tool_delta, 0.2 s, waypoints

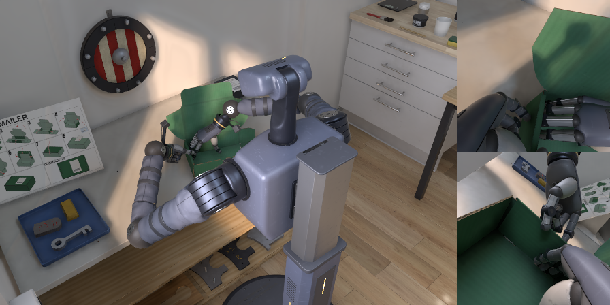R -133 1123 1354, -12 99 -5, -91 -13 -39, 96, tips 13 -16 120, 21 106 124, 6 103 125, -13 106 122, -28 104 102. L -191 1067 1300, 79 51 33, 57 -43 -70, 23, tips 17 -31 122, 11 -93 124, 6 -45 63, -10 -43 56, -22 -42 51. Base. Camera 1143, -2 64 77, 100 3 0

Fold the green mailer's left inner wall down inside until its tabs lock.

R502510500501501499499t499500500i500499500m498527490r500500500l500500500 L505509516493501503499t498511501i504518501m500500500r500500500l500500500 B500500500
